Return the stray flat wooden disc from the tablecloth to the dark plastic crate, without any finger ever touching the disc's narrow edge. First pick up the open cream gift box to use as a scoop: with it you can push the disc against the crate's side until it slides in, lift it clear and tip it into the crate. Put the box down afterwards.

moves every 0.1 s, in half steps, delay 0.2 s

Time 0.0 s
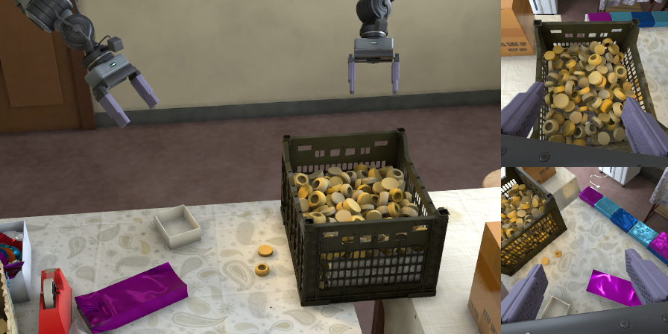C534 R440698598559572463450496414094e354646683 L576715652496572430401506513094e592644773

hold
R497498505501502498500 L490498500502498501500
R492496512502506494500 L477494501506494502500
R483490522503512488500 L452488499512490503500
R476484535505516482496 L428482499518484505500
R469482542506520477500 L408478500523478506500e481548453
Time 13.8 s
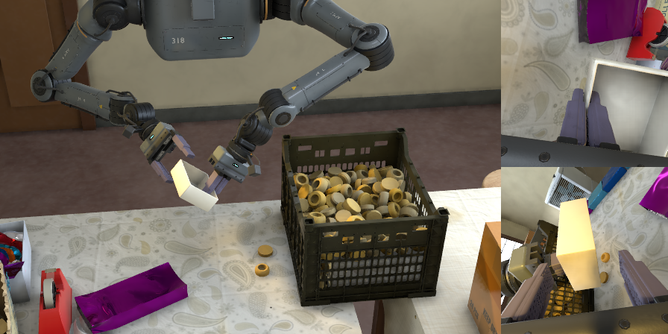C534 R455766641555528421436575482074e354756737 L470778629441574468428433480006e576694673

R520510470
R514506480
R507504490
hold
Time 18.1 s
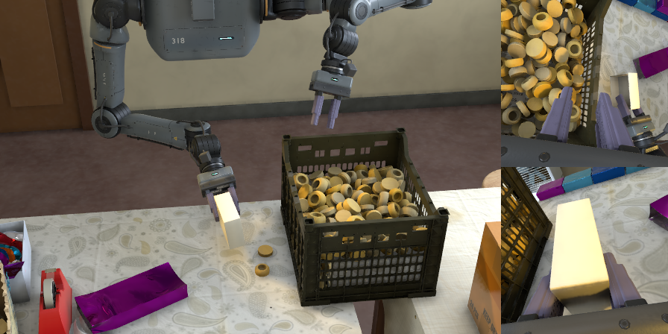C534 R486797630526543413403508475046e399773719 L550733644480583448403474497030e612681735

R519534501503500514500e527496475 L609484500505496486500
R509518501503500507500 L607484500507496486500
L600484498506498487500
L576488499504498491500
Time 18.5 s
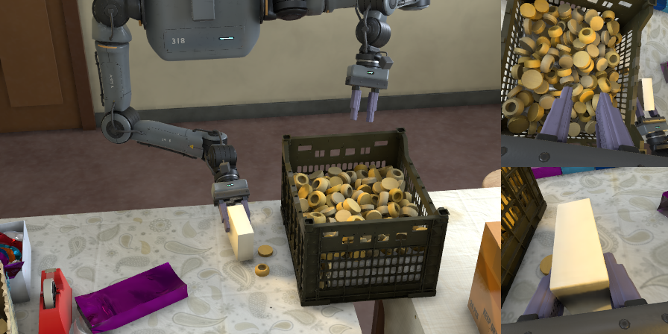C534 R491805630520547414403497476046e405772712 L574730644489587452401484494030e613685741

L549494499503498492500
L524498500
hold
L500500500
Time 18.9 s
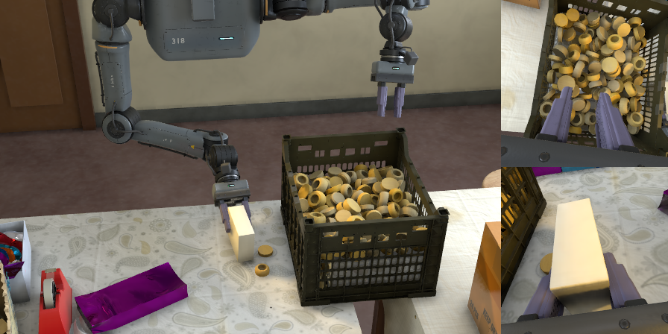C534 R491805630520547414403497476046e405772712 L586728644494588454401489493030e613685743

hold
hold
R500502500e497498493
R500504500e497496486
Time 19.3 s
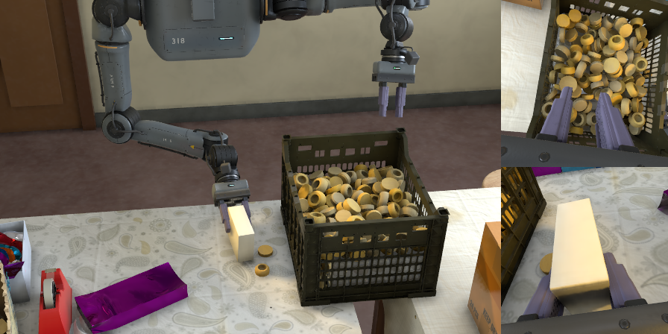C534 R491805630520547414403497476046e405772712 L586728644494588454401490493030e613685742

R500506500e497496483
R503506499e499496484
R503508499e500496486
R503510502e499496487
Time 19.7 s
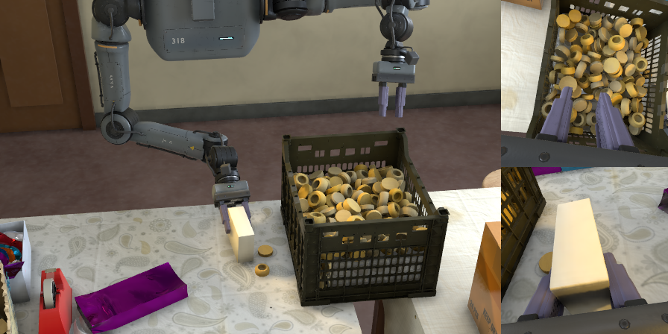C534 R491806630520547414403497476046e404771709 L586728644494588454401490493030e613685742

R502512501e499498487
R500498500e499502504
hold
R500498500
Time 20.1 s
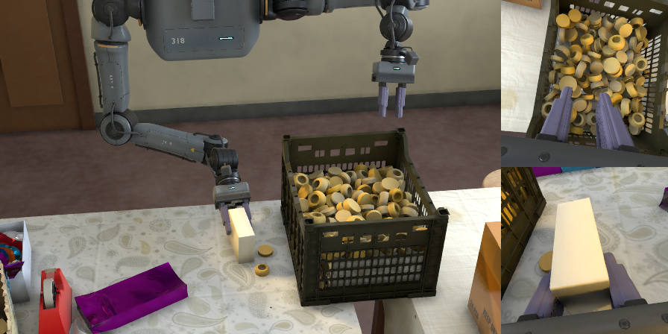C534 R491807630520546414403497476046e404771708 L586728644494588454401490493030e613685742

hold
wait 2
R515500503e512496486
R530502506e524492475
R542502509e537490474
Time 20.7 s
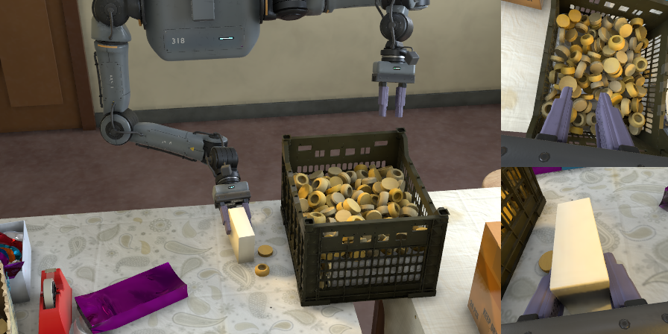C534 R491807631520547414403497476046e405770707 L586728644494588454401490493030e613685742

R548502511e545490477
R545502512500500500500e542494488
R535502509
R520502506
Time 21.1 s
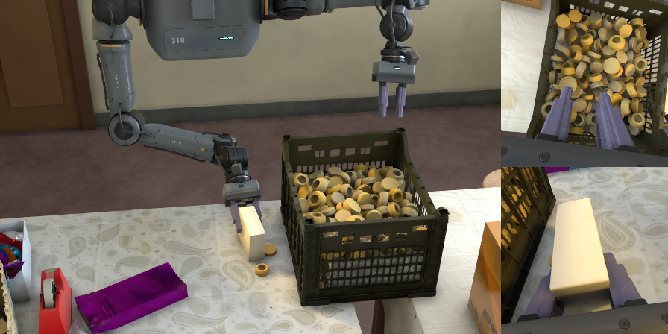C534 R501807633520546414403497476046e414768703 L586728644494588454401490493030e613685742

hold
hold
hold
R502502501
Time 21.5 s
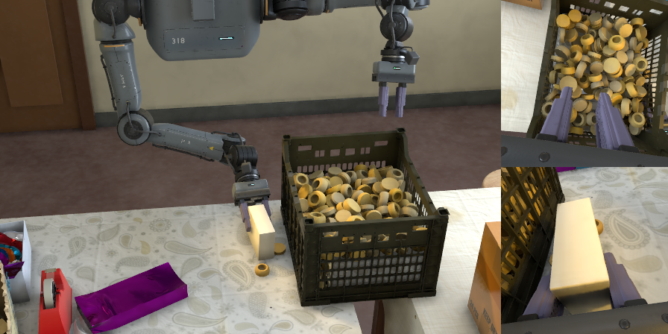C534 R504807634520546413403497476046e416768703 L586728644494588454401490493030e613685742

R503502502
R506502502
R506502502
R508502503
